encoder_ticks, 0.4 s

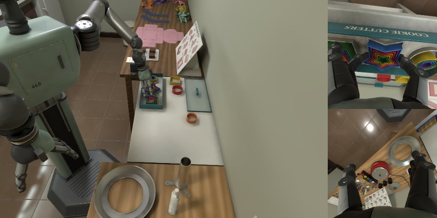R joints 145 38 -126 122 -70 36 76, 440 -204 355, 0 0 -100, 0 100 0, 126, tips 0 -75 145, 23 74 147, 0 74 147, -23 74 147. L joints 82 135 -122 127 -39 -21 18, 159 563 44, 24 14 -96, -61 79 -4, 65, tips 0 45 145, 23 -93 137, 0 -38 146, -23 -93 137. Torso joints 772. Base. Camera 860 -241 896, -41 58 -70, 79 61 5
3695,2483,613,3431,1251,2454,2913,126,0,-75,145,23,74,147,0,74,147,-23,74,147,2986,3580,661,3493,1604,1814,2254,65,0,45,145,23,-93,137,0,-38,146,-23,-93,137,772,0,0,2048

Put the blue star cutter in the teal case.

3697,2483,613,3430,1250,2456,2912,126,0,-75,145,23,74,147,0,74,147,-23,74,147,2973,3580,655,3493,1630,1816,2246,63,0,45,145,23,-93,137,0,-38,146,-23,-93,137,770,0,0,2048
